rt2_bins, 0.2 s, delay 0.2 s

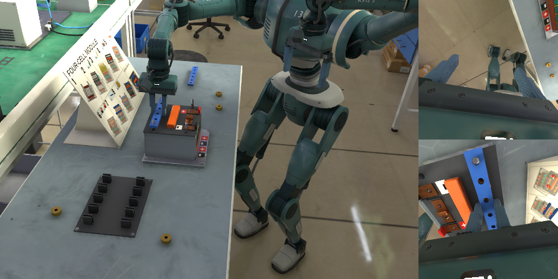R 573 -91 136, 0 -3 -100, 70 -71 2, 23. L 328 257 330, 0 0 -100, 0 -100 0, 110. Base. Camera 1216 875 824, -55 -61 -57, -76 65 4

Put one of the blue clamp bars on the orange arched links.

0 128 128 127 128 128 128 170 128 128 128 128 128 128 0 128 128 128
